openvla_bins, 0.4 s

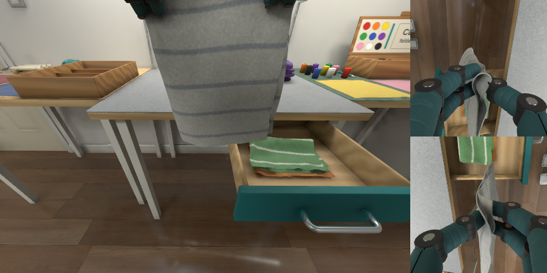R 90 -180 179, 0 68 73, -1 73 -68, 0, tips 0 0 143, 12 14 145, -12 13 146. L -71 -172 183, 1 68 74, 1 -74 68, 0, tips 0 7 147, 12 -6 149, -12 -6 148. Base. Head 0 35. Camera 978, 0 -82 -57

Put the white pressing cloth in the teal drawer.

128 128 128 128 128 128 0 128 128 128 128 128 128 128 128 128 128 128 128 128 128 128 0 128 128 128 128 128 128 128 128 128 128 78 128 128 128
